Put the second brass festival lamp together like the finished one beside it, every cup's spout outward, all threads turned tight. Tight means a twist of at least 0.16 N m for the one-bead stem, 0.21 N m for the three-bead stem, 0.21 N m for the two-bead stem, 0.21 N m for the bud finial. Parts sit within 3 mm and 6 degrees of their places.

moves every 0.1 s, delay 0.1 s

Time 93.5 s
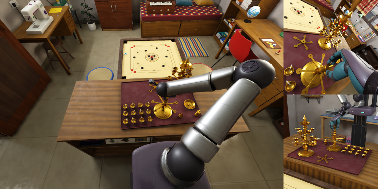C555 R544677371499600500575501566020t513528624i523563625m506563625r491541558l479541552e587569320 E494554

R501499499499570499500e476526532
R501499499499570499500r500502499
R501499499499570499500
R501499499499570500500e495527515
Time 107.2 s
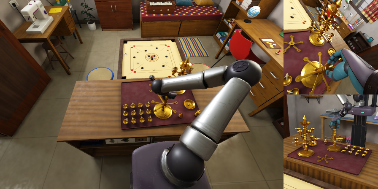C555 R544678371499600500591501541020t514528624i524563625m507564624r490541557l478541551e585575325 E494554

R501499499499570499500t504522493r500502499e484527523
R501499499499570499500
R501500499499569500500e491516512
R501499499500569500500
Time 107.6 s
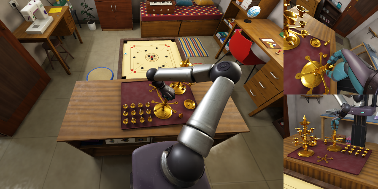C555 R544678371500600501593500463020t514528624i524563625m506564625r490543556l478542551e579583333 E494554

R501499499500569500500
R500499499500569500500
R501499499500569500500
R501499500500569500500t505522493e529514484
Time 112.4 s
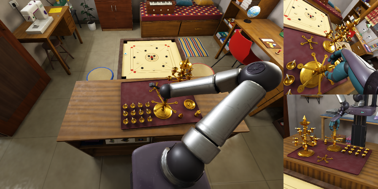C555 R544678371500600499543501590034t516523624i524571625m506571625r490540566l479539559e592567313 E494554

R501499499501444501500i500495500m500495500
R502498499501465501500t500503500i500495500m500495500
Rt500499500i500495500m500495500
Rt500498500i500499500m500498500
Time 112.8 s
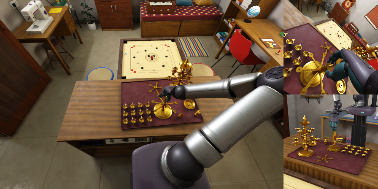C555 R544678371501600500477500597024t515526624i524566626m506565625r490540566l479539559e594561303 E494554

Rt501512497i499494498m500495498r500500499l500501499
Rt502525493i498488496m500490495r500500497l500501498
R500500499500511500500t503533488i497483494m499485493l501500497
R500500500500531500500t503530488m499485493r500500497l501500497e508517508
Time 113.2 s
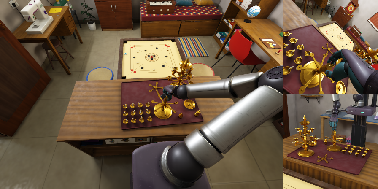C555 R544678371500600500473500596021t515528624i524564625m506563625r490540564l479539558e595561302 E494554

R500499500500549500500t504531487i497481493m499484492r500500497
R500499500500560500500m500485493r500500497l500500498e494523533
R500499500500564500500r500500497l500500498
R500499500500565499500e474519547
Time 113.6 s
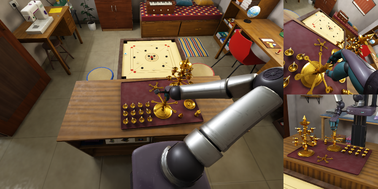C555 R544678371499600500518501598019t514529624i524563625m505562624r490540561l479539555e595566307 E494554

R500499500500565499500t505533487i497483494r500501497l500501498
R500499500500565499500
R500499500500565499500e471523539
R500499499500565499500t508533486i497485494r499501499l500501499
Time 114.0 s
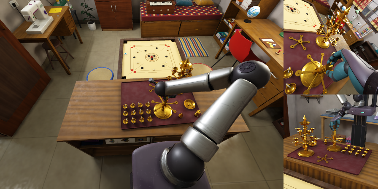C555 R544678371499600500580501560019t512528624i525562625m506562625r491540557l479540552e587572322 E494554

R500500499499564499500
R500500500499564499500e484526523
R500499500499565499500t509533486r500502499l500501499
R500499500500565499500
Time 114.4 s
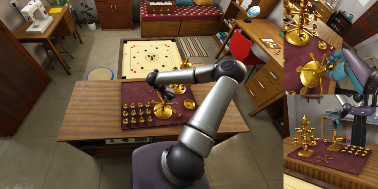C555 R544678371499600500600501491019t512528624i525562625m506562625r490541557l478541552e580580331 E494554

R501499500500554499500
R501499500500534500500
hold
Rt510533486i496483493
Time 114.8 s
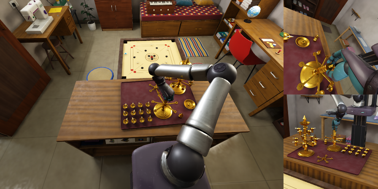C555 R544678371500600500575500434019t512529624i525562625m506562625r490543556l478542551e579586334 E494554

hold
hold
Rt504517495i499491497m500492497
Rt499500500i501499500m500500501
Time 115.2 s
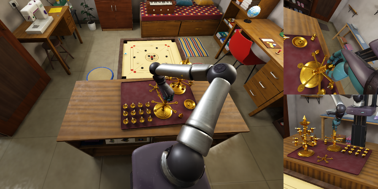C555 R544678371500600500572500431019t515529624i524563625m506562625r490543556l478542551e579586335 E494554

Rt498498500i500502500m500502500
Rt499496500i500504500m500504500
Rt500494500i500507500m500508500r500499502l500499501
Rt501495500i500506500m500508500r500497503l501497503
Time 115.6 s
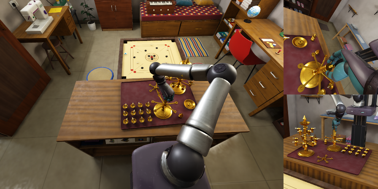C555 R544678371500600500572500431025t513525624i524566625m506565625r490543556l478542551e579586334 E494554

Rt501498500i499503500m500505500r500498506l500499504
Rt501500500m501501500r500499504l500499503
R500499499500488500500t501501500l500501504
R500500499500466500500r500500502l501499504e499492498
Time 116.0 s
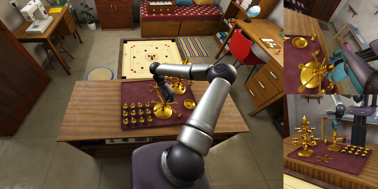C555 R544678371500600500572500431035t514521624i524571625m506572625r490540561l478540555e579586334 E494554

R499500499500446500500r500500502l501499504
R499500498500435500500r500500502
R500499499501431500500r500500502e511476482
R500499498501430500500r500500502
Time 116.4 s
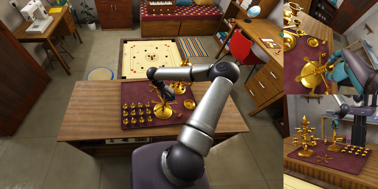C555 R544678371500600500596500474034t515522624i524571625m507571625r490540564l479539559e579582332 E494554

R500499498500430500500r500500502e523476470
R500499498500430500500
R499499498500430500500e532479458
R499499498501430500500
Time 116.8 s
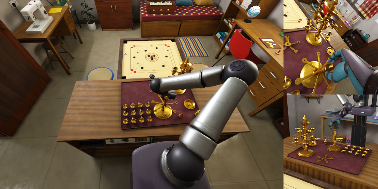C555 R544678371499600500585501552034t515522624i524571625m507571625r490540566l479539560e586574323 E494554

R500499498501430500500e533483449
R500499499501430500500
R501499499501431501500
R501500498500433501500e494472476
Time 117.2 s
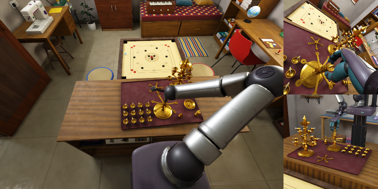C555 R543678371500600499521501598034t515522624i524571625m507571625r490540566l479539560e595567308 E494554

R501499499500435501500
R500497501501437501500
R500496503502437502500
R501496502501435501500
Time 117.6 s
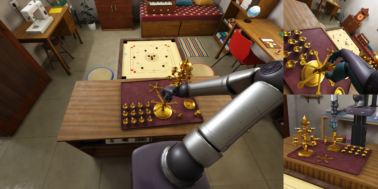C555 R543679371501600499446501584034t515522624i524571625m507571625r490540566l479539560e588556305 E494554

R502498499499433501500
R502499498499431500500
R502500498499430500500t500504500i500495500m500495500
R501500499499430500500
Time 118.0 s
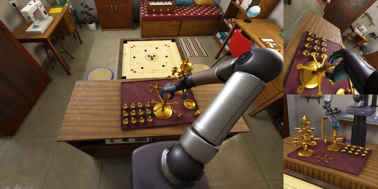C555 R543678371500600501403500523034t515522624i524571625m507571625r490540566l479539560e579557315 E494554

R501499500499436499500t500504500i500495500m500494500
R500499500499456499500t500504500i500495500m500494500
R500499500500477500500i500495500m500499500
Rt500499500i500499499m500498499
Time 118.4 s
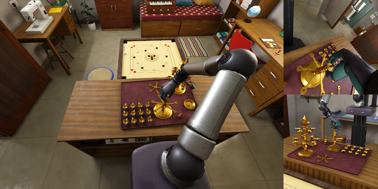C555 R544678370500600500413500451024t515527624i524565626m507566626r490540566l479539560e575565325 E494554

R500500500500498500500t501513497i499493498m499492497r500500498l500500499
Rt502525491i498488495m499486494r500500497l500500497
Rt503532487i497484494m499483492r500500497l501500497
R500499500m499483492r500500497
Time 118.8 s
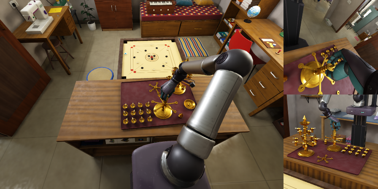C555 R544678371500600500416500445020t515529624i524563625m506565626r490540564l479539558e574566326 E494554

Ri498484494m499482492r500500497l501501497
Rr500500497
Rr500500497l500500498
Rr500501497l500500498
